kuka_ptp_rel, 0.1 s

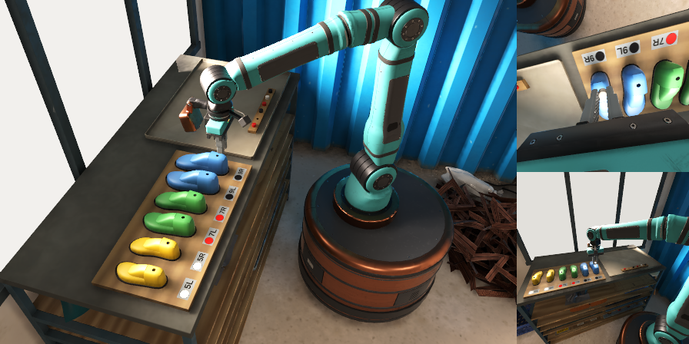R joints -39 -1 106 0 74 35, 510 363 127, 0 0 -100, -6 100 0, 14. Camera 61 1299 1025, 24 -68 -70, -94 -34 1

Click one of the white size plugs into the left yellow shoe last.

PTP_REL {A1 -1.86, A2 1.85, A3 -2.56, A4 -0.01, A5 0.70, A6 1.87}
GRIP(0.0)
